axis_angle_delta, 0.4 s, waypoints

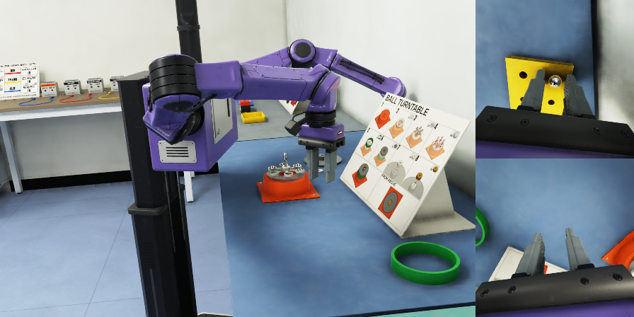R 440 -261 1012, 0 0 -100, -89 46 0, 34. L 630 374 888, 0 0 -100, 100 -8 0, 31. Base. Camera 533 -1302 1385, -26 92 -30, 97 25 -7

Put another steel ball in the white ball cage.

right position: 0.0 0.0 0.0; rotation: -0.65 -0.11 0.75 0.4
left position: 0.1 0.0 0.1; rotation: -0.01 -0.37 -0.93 0.5; gripper: 0.0
base: 0.1 0.0 0.1
